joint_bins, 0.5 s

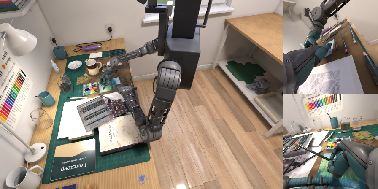R joints 35 29 -51 83 81 -41 14, 556 -13 769, -28 65 -70, 92 38 -1, 0, tips 18 36 106, 19 53 107, 6 45 62, -10 44 56. L joints 8 29 -48 114 14 -46 14, 424 -4 726, 19 -18 -97, -71 66 -26, 21, tips 55 -104 75, 23 -133 108, 4 -146 109, -15 -135 107. Torso joints 369. Base. Camera 23 804 1678, 18 -64 -75, -98 -22 -5

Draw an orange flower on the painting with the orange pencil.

133 125 128 124 128 125 129 0 128 128 128 128 128 128 128 128 128 128 128 128 128 128 128 128 128 128 128 16 128 128 128 128 128 128 128 128 128 128 128 128 128 128 128 128
